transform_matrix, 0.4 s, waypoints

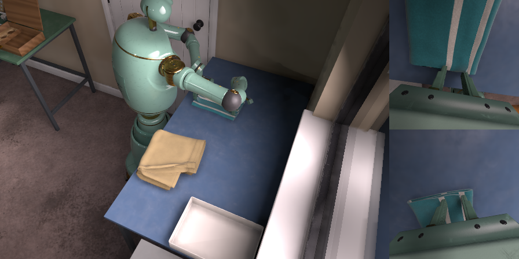R 390 -345 38, -1 0 -100, -84 -55 0, 34. L 263 -124 39, 0 0 -100, -84 -54 0, 34. Base. Camera -404 -1280 1338, 31 55 -77, 87 -49 0
right matrix: 0.547 -0.837 -0.006 0.390 -0.837 -0.547 0.001 -0.345 -0.004 0.004 -1.000 0.038; gripper: 0.034
left matrix: 0.541 -0.841 -0.003 0.263 -0.841 -0.541 0.001 -0.124 -0.003 0.002 -1.000 0.039; gripper: 0.034
base: 0.000 0.000 0.000

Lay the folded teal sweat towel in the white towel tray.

right matrix: 0.546 -0.838 -0.005 0.379 -0.838 -0.546 0.001 -0.352 -0.003 0.004 -1.000 0.040; gripper: 0.044
left matrix: 0.541 -0.841 -0.004 0.256 -0.841 -0.541 0.001 -0.138 -0.003 0.003 -1.000 0.045; gripper: 0.044
